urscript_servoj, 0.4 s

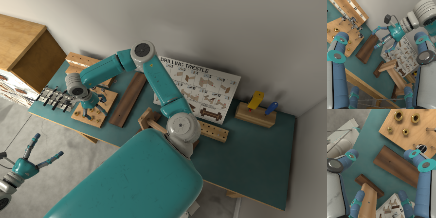R joints 88 40 -81 94 -86 82 -34, 463 -113 215, -1 0 -100, 25 -97 0, 98, tips 0 -56 124, 55 0 124, 0 55 124, -55 0 124. L joints 99 81 -117 134 -95 -15 8, 393 128 318, 35 -89 -30, 23 -23 95, 126, tips 0 73 123, 73 0 123, 0 -73 123, -73 0 123. Torso joints 570. Base. Camera -92 -112 1025, 36 -26 -90, -68 -73 -7
servoj([1.5332, 0.7064, -1.4139, 1.6366, -1.4943, 1.4363, -0.5932]) # right
rq_move(57) # right
set_thumb([0.000, -0.056, 0.124]) # right
set_index([0.055, 0.000, 0.124]) # right
set_middle([0.000, 0.055, 0.124]) # right
set_ring([-0.055, 0.000, 0.124]) # right
servoj([1.7247, 1.4214, -2.0500, 2.3459, -1.6648, -0.2704, 0.1395]) # left
rq_move(0) # left
set_thumb([0.000, 0.073, 0.123]) # left
set_index([0.073, 0.000, 0.123]) # left
set_middle([0.000, -0.073, 0.123]) # left
set_ring([-0.073, 0.000, 0.123]) # left
set_torso([0.570])
set_base([0.000, 0.000, 0.0000])

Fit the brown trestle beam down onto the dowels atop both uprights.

servoj([1.4385, 0.8176, -1.4347, 1.6209, -1.5444, 1.3866, -1.0163]) # right
rq_move(0) # right
set_thumb([0.000, -0.083, 0.117]) # right
set_index([0.082, 0.000, 0.117]) # right
set_middle([0.000, 0.082, 0.117]) # right
set_ring([-0.082, 0.000, 0.117]) # right
servoj([1.7241, 1.4230, -2.0489, 2.3479, -1.6619, -0.2696, 0.1360]) # left
set_base([-0.001, 0.000, 0.0032])
